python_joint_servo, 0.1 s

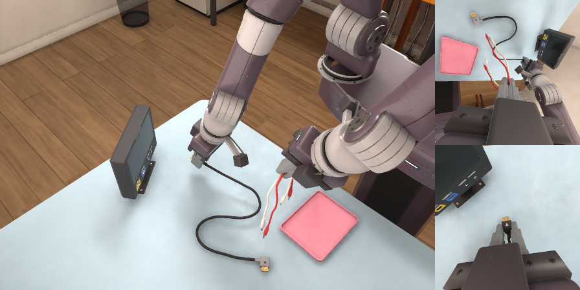R joints 1 15 53 87 -47 25 114, 436 -265 58, 12 -31 -94, -95 -31 -2, 19. L joints -15 11 19 107 50 45 1, 402 -27 238, 1 -57 -82, 40 -75 52, 3. Torso joints 695. Base. Camera 741 242 762, -38 -55 -74, -81 58 -1
right.servo_j([0.018, 0.265, 0.918, 1.519, -0.818, 0.436, 1.988])
right.gripper.move(0.019)
left.servo_j([-0.257, 0.184, 0.335, 1.864, 0.879, 0.789, 0.022])
left.gripper.move(0.003)
torso.move(0.695)
base.move(0.000, 0.000, 0.000)

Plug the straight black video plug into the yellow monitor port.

right.servo_j([0.008, 0.360, 0.851, 1.440, -0.852, 0.410, 1.831])
right.gripper.move(0.000)
left.servo_j([-0.257, 0.184, 0.335, 1.864, 0.879, 0.791, 0.022])
left.gripper.move(0.000)
